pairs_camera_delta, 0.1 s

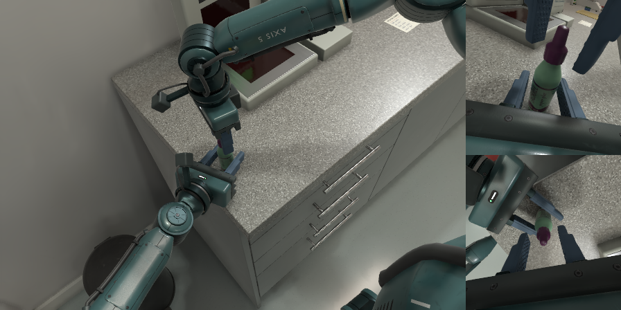R -21 -32 664, 12 57 82, -43 -71 56, 44. L -9 -2 726, 46 -58 67, 89 32 -33, 43. Camera 628, -11 -57 -82

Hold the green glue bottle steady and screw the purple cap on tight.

R: position x=+3 y=-16 z=-29 rotation rx=+0.0 ry=+0.2 rz=+0.3 | L: position x=-3 y=+6 z=-3 grip=+13
